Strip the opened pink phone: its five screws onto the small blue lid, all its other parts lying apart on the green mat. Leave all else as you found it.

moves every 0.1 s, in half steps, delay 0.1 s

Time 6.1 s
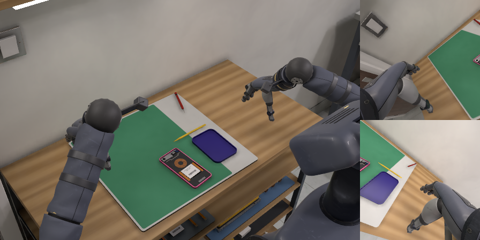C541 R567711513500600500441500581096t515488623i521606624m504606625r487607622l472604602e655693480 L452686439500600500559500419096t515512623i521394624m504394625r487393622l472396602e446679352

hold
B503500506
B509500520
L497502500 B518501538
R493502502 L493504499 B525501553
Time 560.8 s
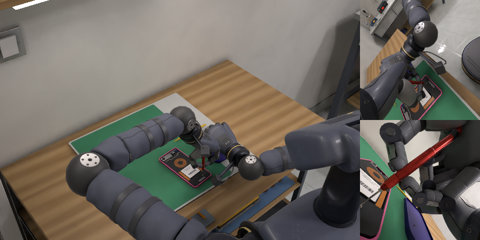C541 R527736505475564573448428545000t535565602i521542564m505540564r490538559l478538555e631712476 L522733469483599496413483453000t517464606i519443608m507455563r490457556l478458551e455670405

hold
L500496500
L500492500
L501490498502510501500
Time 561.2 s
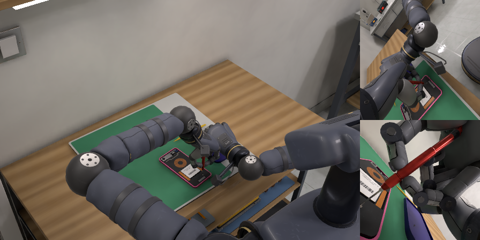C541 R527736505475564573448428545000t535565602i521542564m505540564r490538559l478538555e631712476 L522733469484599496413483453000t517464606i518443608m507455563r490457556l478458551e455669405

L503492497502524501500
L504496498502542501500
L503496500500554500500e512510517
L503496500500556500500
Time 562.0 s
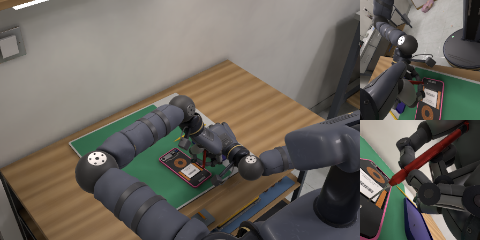C541 R527736505475564573448428545000t535565602i521542564m505540564r490538559l478538555e631712476 L523731469484598507402483508000t517464607i518443608m507455563r490457556l478458551e459674410

L501504498
L501504498500498500500
L500502500500496500500
L499500502500494500500
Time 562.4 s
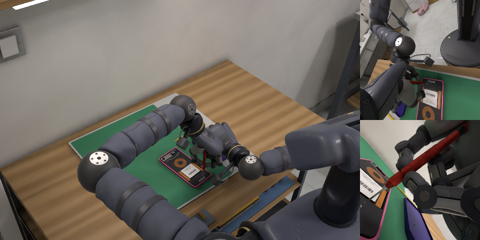C541 R527736505475564573448428545000t535565602i521542564m505540564r490538559l478538555e631712476 L523732469484598507402483512000t517464607i518443608m507455563r490457556l478458551e459675411

L500500500500492500500
L498500499500494500500
L500500500500494500500
hold
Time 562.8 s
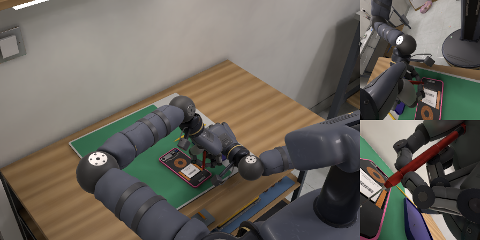C541 R527736505475564573448428545000t535565602i521542564m505540564r490538559l478538555e631712476 L523732469483598506402483507000t517464607i518443608m507455563r490457556l478458551e459675410

L501500498500498500500
hold
hold
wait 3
L500500500500498500500
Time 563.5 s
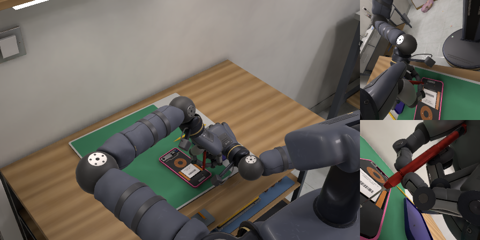C541 R527736505475564573448428545000t535565602i521542564m505540564r490538559l478538555e631712476 L523732469483598506402483506000t517464607i518443608m507455563r490457556l478458551e459675410

L500500500500496500500
L500500500500494500500
L500500500502494501500
L500502500502492501500
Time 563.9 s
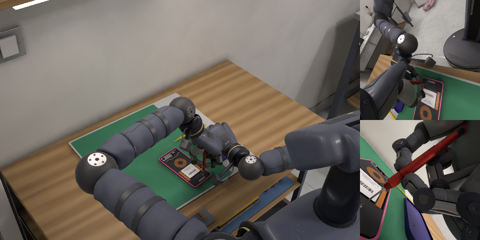C541 R527736505475564573448428545000t535565602i521542564m505540564r490538559l478538555e631712476 L523732469483598505402483502000t517464607i518443608m507455563r490457556l478458551e459674410

L500502500500492500500
L500502500500490500500
L498502499500490500500e495494493
L498504499500488500500e495494493
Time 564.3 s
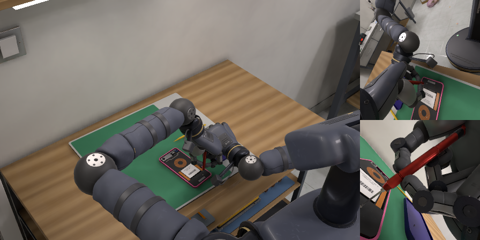C541 R527736505475564573448428545000t535565602i521542564m505540564r490538559l478538555e631712476 L523733469482598504402482495000t517464607i519443608m507455562r490457556l478458551e458674409

L497504500500486500500
L497504500500484500500
L500504500500482500500t501492496i501506497
L500504500500480500500i501507497
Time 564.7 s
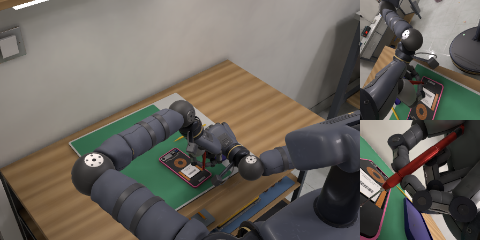C541 R527736505475564573448428545000t535565602i521542564m505540564r490538559l478538555e631712476 L523733469482598503403483484000t517463606i519443607m507455562r490457556l478458551e457673408

L497504500500478500500t501491495
L497504500500476500500e495486491
L497504500500476500500
L498504499500476500500
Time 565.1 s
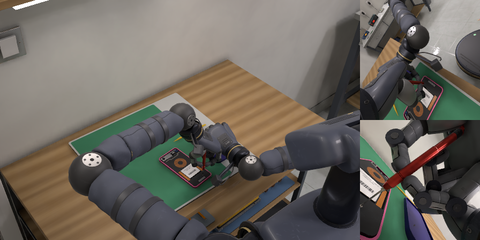C541 R527736505475564573448428545000t535565602i521542564m505540564r490538559l478538555e631712476 L522733469482598500407483468000t517463606i519443607m507455562r490457556l478458551e456671406

L498504499500476500500
L497504500500482500500
L498504499500488500500
L500504500
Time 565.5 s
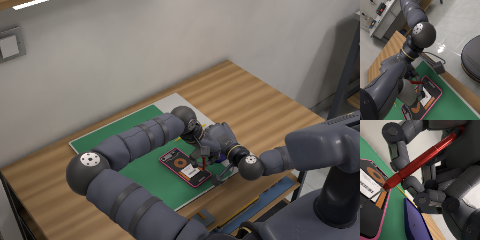C541 R527736505475564573448428545000t535565602i521542564m505540564r490538559l478538555e631712476 L522733469483598497413483455000t517463606i519443607m507455562r490457556l478458551e455669405

hold
hold
hold
L498504499499494502500
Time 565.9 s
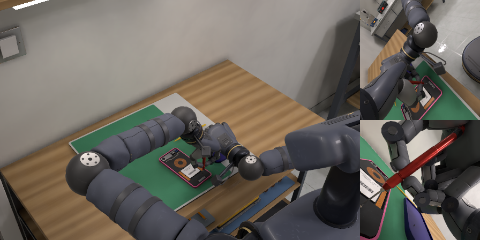C541 R527736505475564573448428545000t535565602i521542564m505540564r490538559l478538555e631712476 L522733469483598497413483453000t517463606i519443607m507455562r490457556l478458551e455669405

L498504499499488502500
L497504500500482500500
L497504500500478500500
L498504499500474500500
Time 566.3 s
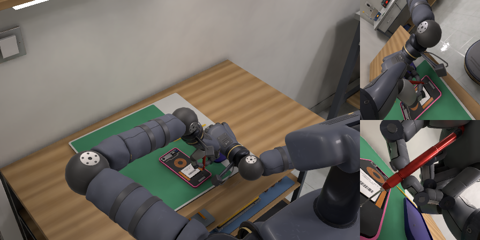C541 R527736505475564573448428545000t535565602i521542564m505540564r490538559l478538555e631712476 L522733469483598494420483442000t517463606i519443607m507455562r490457556l478458551e455667404

L498504499500474500500e503486500
L497504500500474500500
L498504499500474500500
L498504499499474502500
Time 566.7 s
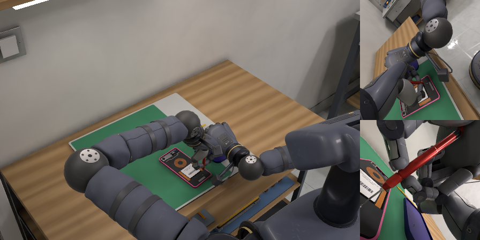C541 R527736505475564573448428545000t535565602i521542564m505540564r490538559l478538555e631712476 L522733469485598492431483429000t517463606i519443607m507455562r490457556l478458551e455665404

L498504499499474502500
L500504500500476500500
L498504499500476500500e506488502
L498504499500474500500
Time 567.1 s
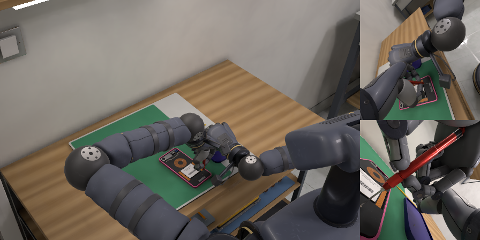C541 R527736505475564573448428545000t535565602i521542564m505540564r490538559l478538555e631712476 L522733469487598489445483418000t517463606i519443607m507455562r490457556l478458551e455663404

L498504499499474502500
L498504499499474502500
L498504499500474500500
L498504499500474500500
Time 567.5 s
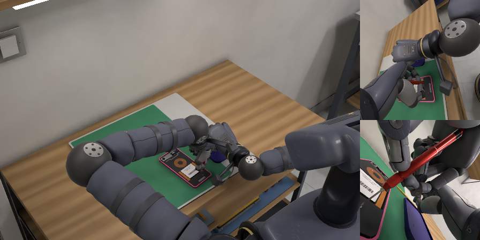C541 R527736505475564573448428545000t535565602i521542564m505540564r490538559l478538555e631712476 L522733469489598486463483409000t517463606i519443607m507455562r490457556l478458551e457661404

L500504500499474502500
L500504500499474502500
L498504499500474500500
L498504499500474500500e508494509
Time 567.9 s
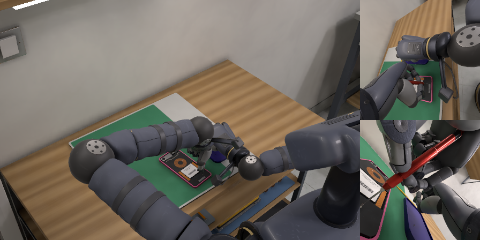C541 R527736505475564573448428545000t535565602i521542564m505540564r490538559l478538555e631712476 L522733469492598484481483403000t517463606i519443607m507455562r490457556l478458551e458660405

L498504499499476502500
L500504500499482502500
L500504500500488500500
L500504500500494500500
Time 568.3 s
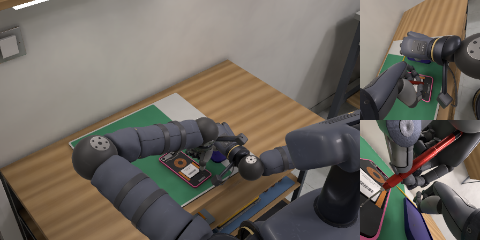C541 R527736505475564573448428545000t535565602i521542564m505540564r490538559l478538555e631712476 L522733468494598483496483402000t517464606i519444607m507455562r490457556l478458551e459659407

hold
hold
L501504498500494500500
L500502497500486500500
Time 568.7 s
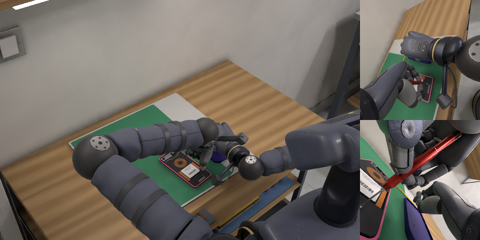C541 R527736505475564573448428545000t535565602i521542564m505540564r490538559l478538555e631712476 L522733468495598483499483401000t517464606i519444607m507455562r490457556l478458551e459659407

L498504499499480502500
L500504500499474502500
L501504498500472500500e515492513
L500504497500472500500
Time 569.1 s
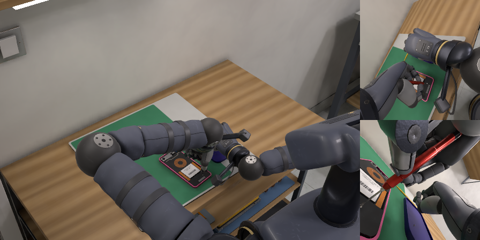C541 R527736505475564573448428545000t535565602i521542564m505540564r490538559l478538555e631712476 L522733468498598483515483403000t517464606i519444607m507455562r490457556l478458551e461659409

L500504497499470502500
L500504500499470502500
L500504500500472500500
L501504498500472500500
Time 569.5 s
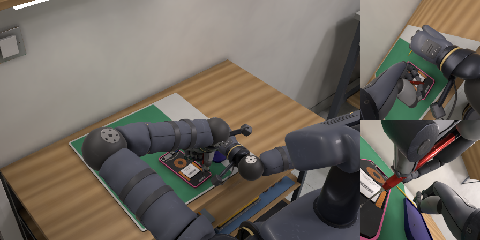C541 R527736505475564573448428545000t535565602i521542564m505540564r490538559l478538555e631712476 L522733468501598483536483408000t517464606i519444607m507455562r490457556l478458551e464657412

L501504498498470499500
L500504500497470500500
L500504500499470502500
L501504498500472500500e517494514
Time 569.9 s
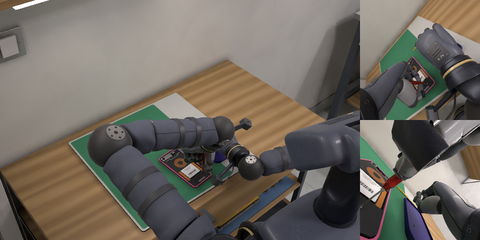C541 R527736505475564573448428545000t535565602i521542564m505540564r490538559l478538555e631712476 L522733468505598483555483418000t517464606i519444607m507455562r490457556l478458551e467658414

L501504498500472500500
L501504498499470502500
L501504498499470502500
L501504498500472500500
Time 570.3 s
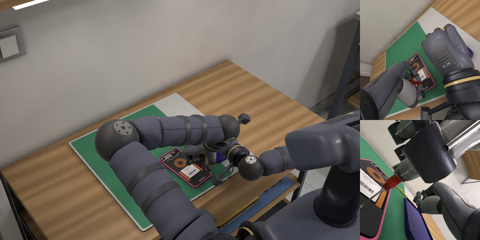C541 R527736505475564573448428545000t535565602i521542564m505540564r490538559l478538555e631712476 L522733468509598485571483432000t517464606i519443607m507455562r490457556l478458551e470657417

L501504498498472499500
L500504500498470499500
L500504500500470500500
L501504498499472502500
